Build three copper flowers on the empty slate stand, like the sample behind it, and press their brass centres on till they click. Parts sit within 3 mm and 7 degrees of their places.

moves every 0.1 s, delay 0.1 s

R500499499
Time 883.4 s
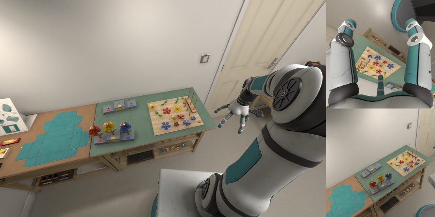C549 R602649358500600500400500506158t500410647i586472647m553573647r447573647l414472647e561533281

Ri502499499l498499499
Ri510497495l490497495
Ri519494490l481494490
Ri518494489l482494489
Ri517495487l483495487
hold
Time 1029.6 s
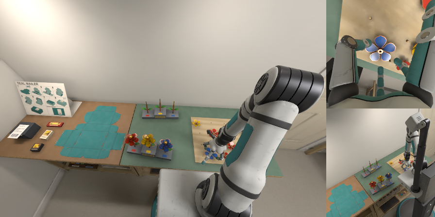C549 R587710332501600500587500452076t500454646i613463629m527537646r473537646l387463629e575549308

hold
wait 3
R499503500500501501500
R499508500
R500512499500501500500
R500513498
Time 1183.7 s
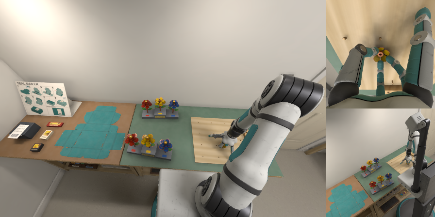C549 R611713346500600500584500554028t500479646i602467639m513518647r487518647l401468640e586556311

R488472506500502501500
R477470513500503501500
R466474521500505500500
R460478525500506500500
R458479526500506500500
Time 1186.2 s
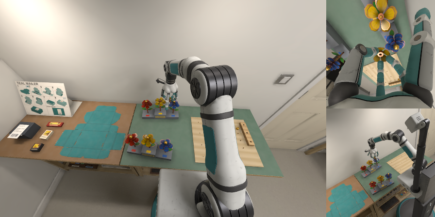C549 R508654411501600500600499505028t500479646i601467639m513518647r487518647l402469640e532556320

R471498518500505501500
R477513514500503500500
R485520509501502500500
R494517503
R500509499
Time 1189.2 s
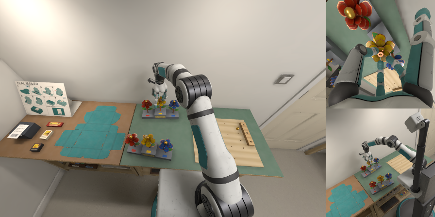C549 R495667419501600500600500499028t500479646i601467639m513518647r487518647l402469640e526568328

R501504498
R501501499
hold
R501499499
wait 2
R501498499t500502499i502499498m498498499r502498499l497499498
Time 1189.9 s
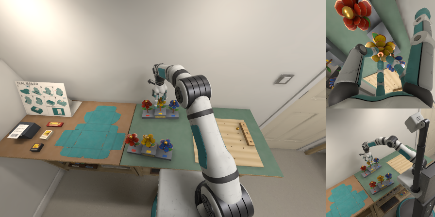C549 R495668419501600500600500499028t500479646i601467639m513518647r487518647l402469640e526568328

Rt500496499i507497494m501502499r499502499l491497494
R501497499t500492500i509497492m504506500r496505500l486495490
Rt500492501i509497492r496506500l488496491
R501496499t500495501
Rm501502500
R501497499
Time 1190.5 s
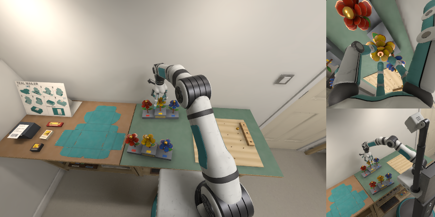C549 R495667419500600500600500499042t500471647i612463629m517523647r483524646l388464630e526568328

R501497498
hold
hold
hold
R502490499t500502500m499498500r501499500
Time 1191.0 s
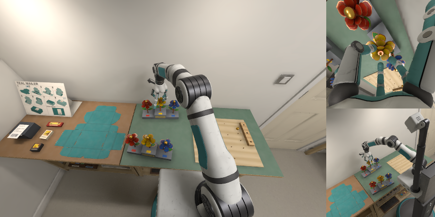C549 R495666419500600500600500499043t500471647i612463629m517524647r482524647l388464630e526568328

R504481498500499500500t500505500m497496500r503496500
R513473496500496501500t500505500m497496500
R523473493500493501500t500504500r503496500
R535484491500489500500t500504499i499500501m498497499r502498499l501500500
R544500489500486499500t500501500i501500500m499499500r501499500l499500499
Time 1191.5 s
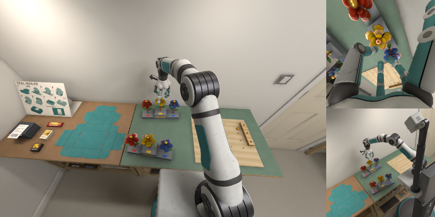C549 R507656417500600500599500512031t500477646i612463629m514519646r486519646l390464631e531560324

R550511488500484500500l498499498
R552515487499483500500
R553516486500483500500
R553516486500483500500l499500499
R553515487500483500500
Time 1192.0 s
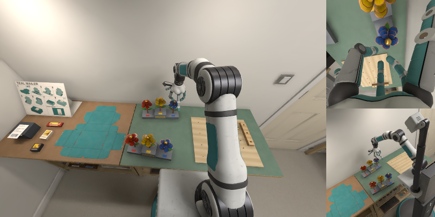C549 R532664411499600500592500540031t500477647i613463629m514519647r486519647l387463629e543554320

R553516487500483499500
R553516487500483499500
R553516487500483500500l498499498
R553516487500483500500
R553516486500483499500
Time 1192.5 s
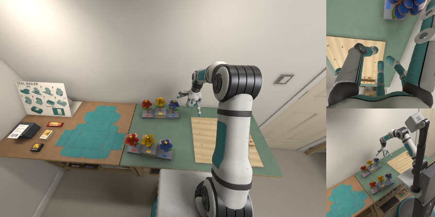C549 R560673404499600500574501567031t500477647i613463629m514519647r486519647l388464630e554553319

R553516487500483499500l500500499
R553516487500483500500
R553516487500483500500l499500499
R553517487500483499500l498499498
R553517487501483499500
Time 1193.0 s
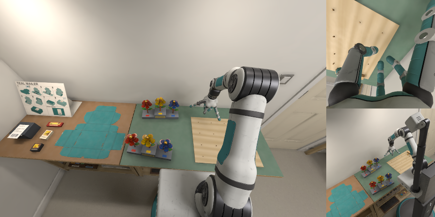C549 R588682398500600500549500587031t500477647i613463629m514519647r486519647l389464631e567557320

R552516487500483500500l497499497
R552516487500483500500
R552516487500483499500
R552516487500483499500
R552516487500483500500
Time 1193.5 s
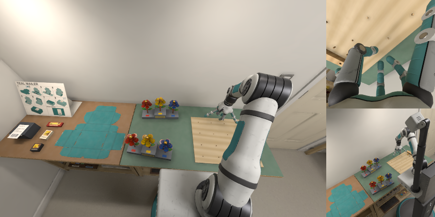C549 R617692391500600500519500598031t500477647i613463629m514519647r486519647l389464631e581564321

R552516487501483500500
R552516487501483499500
R552516487500483499500
R550517487500483499500
R543519489500486499500
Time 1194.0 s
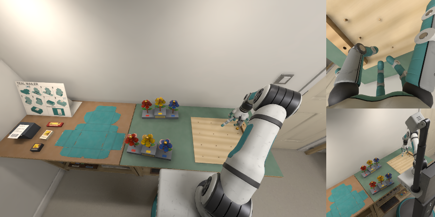C549 R645701385499600500487500599031t500477647i613463629m514519647r486519647l389464631e596576320

R533519491500489499500
R518517495500493499500
R507513498
R500507499
R499501499
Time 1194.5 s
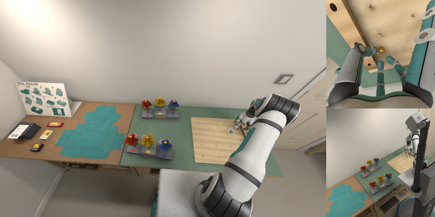C549 R655710382500600500476500597031t500477647i613463629m514519647r486519647l389464631e602585321

hold
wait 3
R498499500
R497499500
hold
hold
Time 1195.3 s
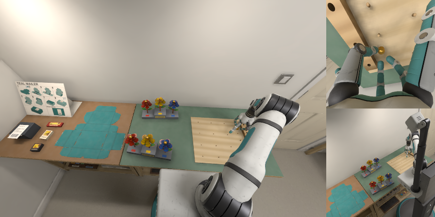C549 R654710383500600500477500597031t500477647i613463629m514519647r486519647l389464631e602584321

hold
R499503499
R498507498
R498511498
R499513499
R500510500
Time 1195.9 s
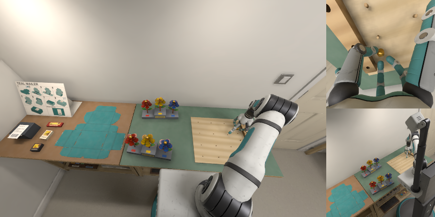C549 R654714382500600499477501597031t500477647i613463629m514519647r486519647l389464631e603587322

R499506499
R499502499
hold
hold
Rt500502500m499498500r501499500l498499498
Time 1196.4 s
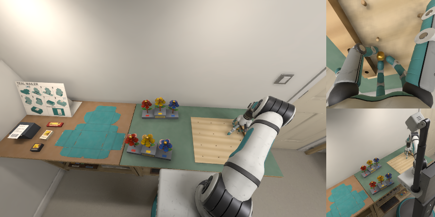C549 R654716383500600500477500597031t500477647i613463629m514519647r486519647l389464631e603589322

Rt500505500m497496500r503496500
Rt500505500m497495500
Rt500505500m497495500r503496500l499500499
Rt500504500m497496500r503496500
Rt500502499m499498499r501499499
Rt500505497i498501502m497496497r502497498l501500501
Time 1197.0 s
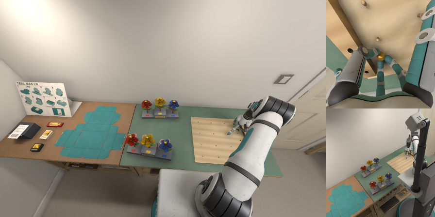C549 R654716383500600500477500597019t500483647i613463629m510514647r490514647l388464630e603589322

Rt500506497i494502505m497496497l504501503
Ri494502505r502496498l506502505
Ri494502505m497496498l506502505
Ri494502505r503497498l506502505
Ri494502505l506502505
